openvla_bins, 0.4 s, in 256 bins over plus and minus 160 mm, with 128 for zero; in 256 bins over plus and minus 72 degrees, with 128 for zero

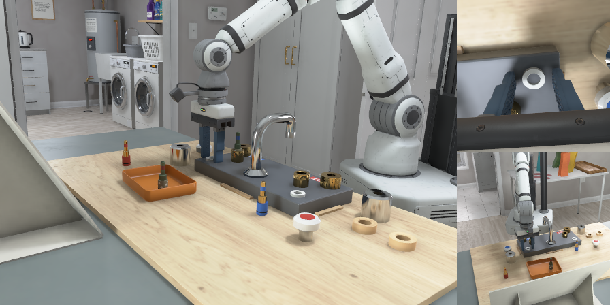R -40 5 1004, -2 97 26, -59 -22 78, 43. Camera 1117, 3 -97 -26

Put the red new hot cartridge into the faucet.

137 85 116 128 128 128 69
